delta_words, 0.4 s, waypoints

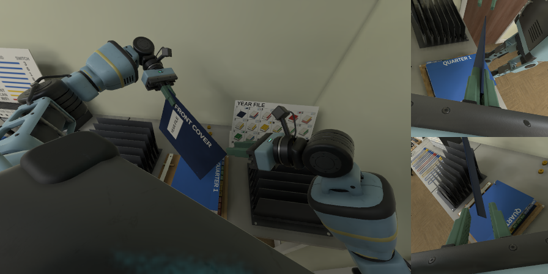R 84 322 275, -68 53 51, 68 18 71, 30. L -112 280 456, 52 59 -62, -67 -17 -73, 3. Base. Head 30 45. Camera 681, 0 71 71, 100 0 0

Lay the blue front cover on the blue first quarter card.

R left 45 down 31 away 31 ccw 1 tipright 1 L up 1 tipaway 0 close 2 B500500500
